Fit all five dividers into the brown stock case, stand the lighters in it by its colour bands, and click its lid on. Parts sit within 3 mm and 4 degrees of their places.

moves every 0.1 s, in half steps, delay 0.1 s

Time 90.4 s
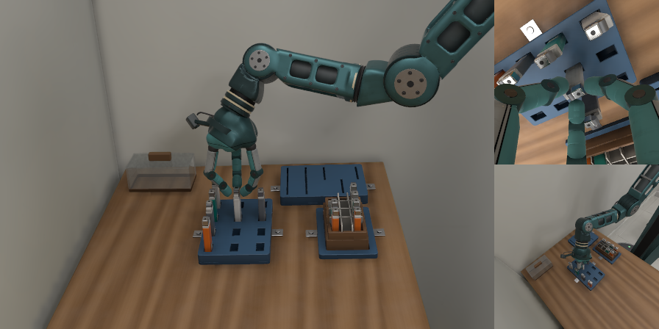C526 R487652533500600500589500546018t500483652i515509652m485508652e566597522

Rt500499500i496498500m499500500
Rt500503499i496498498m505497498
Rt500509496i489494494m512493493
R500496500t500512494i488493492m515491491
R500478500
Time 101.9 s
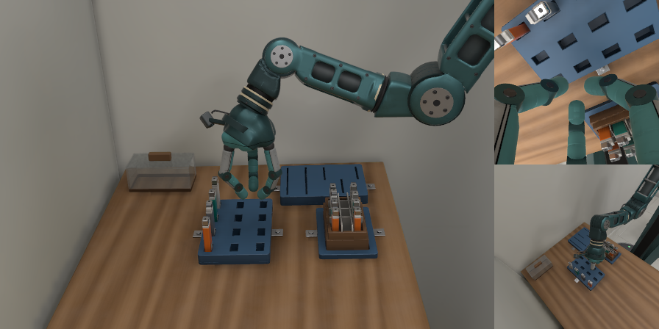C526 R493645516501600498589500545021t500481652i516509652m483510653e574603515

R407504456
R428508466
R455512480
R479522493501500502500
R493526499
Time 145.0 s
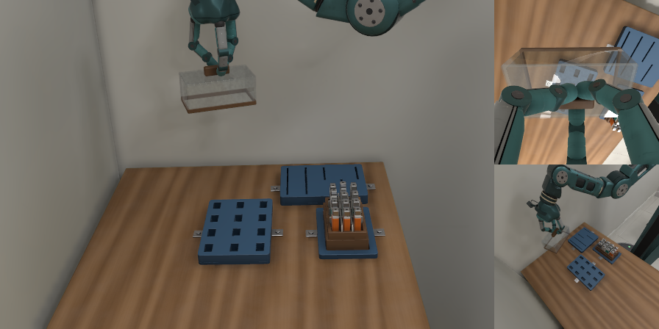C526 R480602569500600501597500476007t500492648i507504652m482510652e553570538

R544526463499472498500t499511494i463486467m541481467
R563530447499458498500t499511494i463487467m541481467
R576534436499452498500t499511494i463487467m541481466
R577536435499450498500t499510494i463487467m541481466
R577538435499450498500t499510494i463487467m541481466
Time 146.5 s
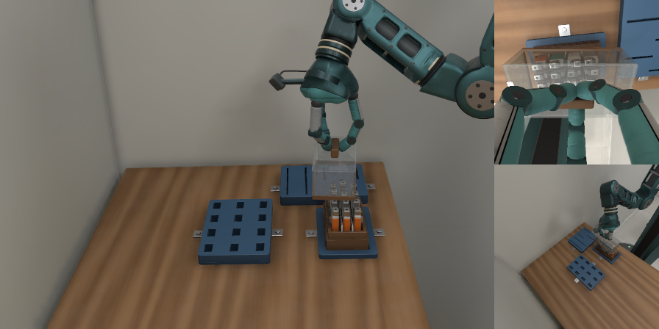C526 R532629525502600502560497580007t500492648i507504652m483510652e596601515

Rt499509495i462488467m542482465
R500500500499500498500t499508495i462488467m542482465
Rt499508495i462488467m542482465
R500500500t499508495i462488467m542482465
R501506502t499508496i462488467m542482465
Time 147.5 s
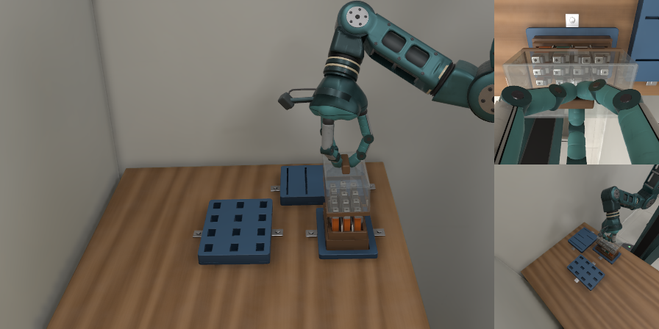C526 R535636523503600501554498584007t500492648i507504652m483510652e600602514

R500534500t499507496i462489467m542482464
R500526500t499507496i461489467m542482464
R500522500t499507496i461489467m542482464
R500522500t499507496i461489467m542482464
R500522500t500518487i467481468m537479471
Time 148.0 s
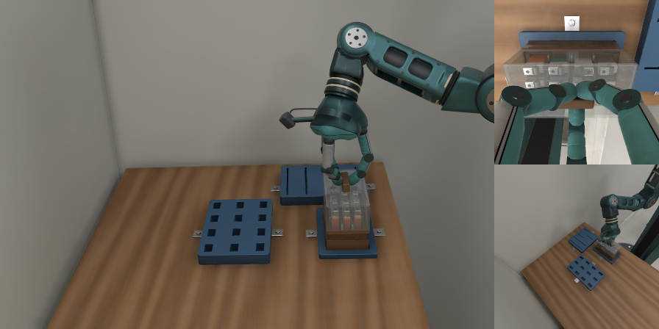C526 R535645523503600500554498584007t500492648i507504652m483510652e603603513

R500518500
R500516500t500517488
R500520500
R500522500
hold
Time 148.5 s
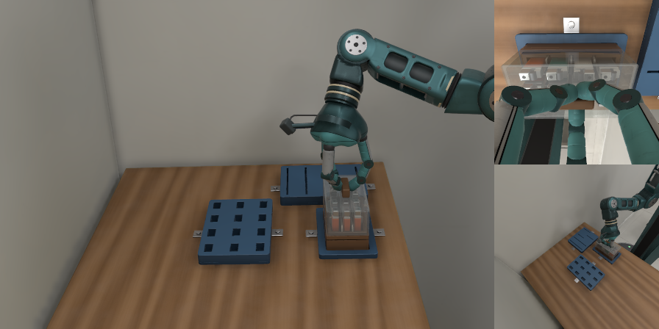C526 R535648523502600501555498584007t500493647i506504651m482510652e603603512

hold
R500510500
R500502500
R500498500
R500492500
hold
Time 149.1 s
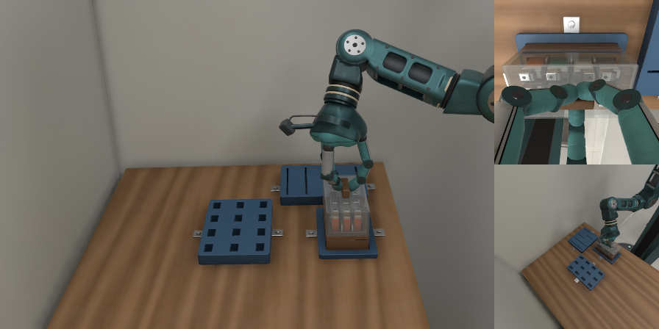C526 R535648523503600501554498584006t500493647i506504651m482510652e603603512

hold
hold
R500496500
Rt500512492i474485478m530483480
R500500500t500504498i490494494m511493495
R500502500t500499500i501500500m500500501
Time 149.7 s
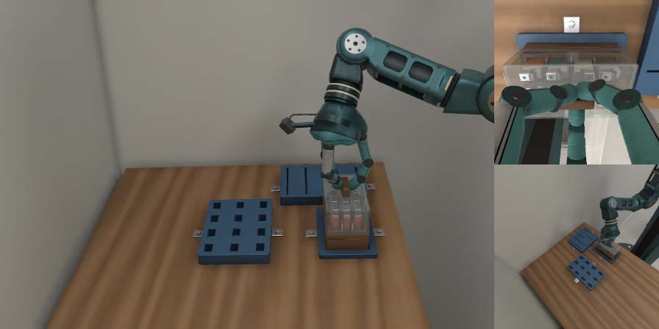C526 R535647523502600501554498584007t500493647i506504651m482510652e603603512

Rt500499500i501501500m499500500
Rt500499499i501501499m499500499
Rt500498499i501501499m499501499
Rt500493501i506504500m496502499
Rt500481504i519511500m491505500
R502498499t500477505i523513500m489507500
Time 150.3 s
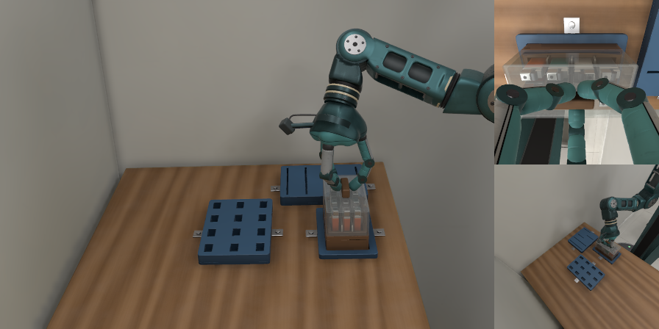C526 R535647523502600501554498584013t500490647i509505651m479512652e603603512

R502486499t500485503i515509500m493504500
R500470500i506504501m498501500
R500444500t500499501m502499500
R500424500t500499501
R500418500
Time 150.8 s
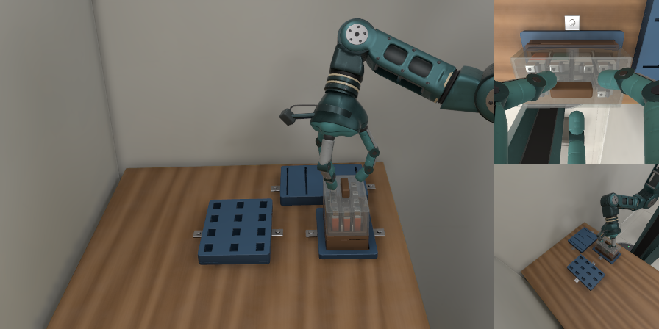C526 R535643523502600501554498584051t500468652i529517652m470518652e602603513

R500426500
R500456500
R498484501
hold
hold
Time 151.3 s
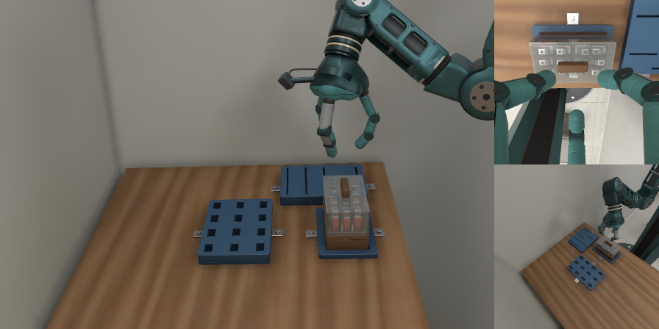C526 R535626523502600501554498584050t500467653i529517653m471517652e596601515

hold
hold
hold
hold
hold
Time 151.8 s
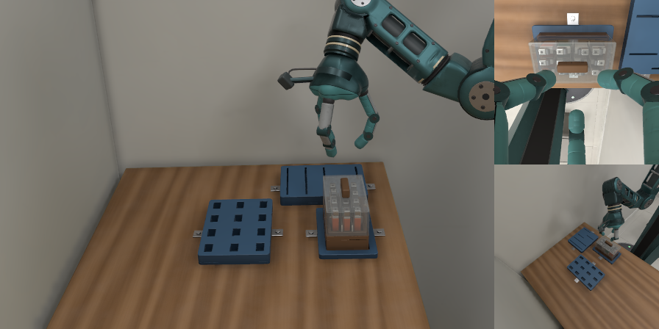C526 R535626523502600501554498584050t500467653i529517653m471517652e596601515

hold
hold
hold
hold
hold
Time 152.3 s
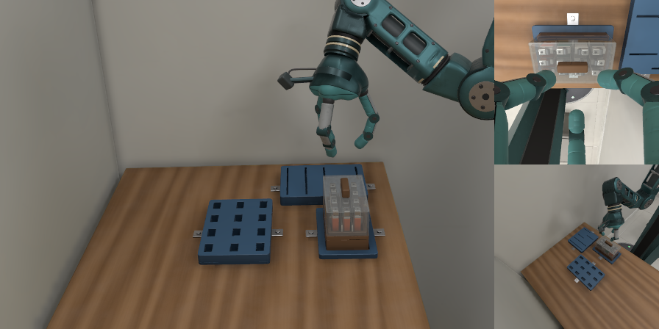C526 R535626523502600501554498584050t500467653i529517653m471517652e596601515

done
